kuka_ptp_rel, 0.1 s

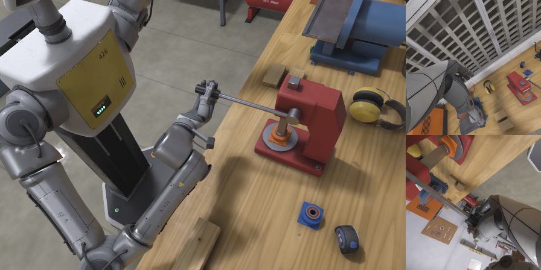R joints 42 31 -44 118 -87 43 -28, 408 137 1132, -7 90 43, -10 42 -90, 0, tips 18 44 132, 23 56 133, 6 50 131, -11 53 130. L joints -32 141 84 67 110 -101 25, 522 398 1549, 0 0 -100, -100 0 0, 104, tips 9 10 133, 25 -112 135, 6 -113 135, -11 -113 131. Torso joints 723. Camera 687 -330 1714, -32 44 -84, 88 47 -9

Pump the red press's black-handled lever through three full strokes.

R: PTP_REL {A1 0.02, A2 -0.01, A3 -0.01, A4 0.01, A5 -0.03, A6 -0.01, A7 0.05}
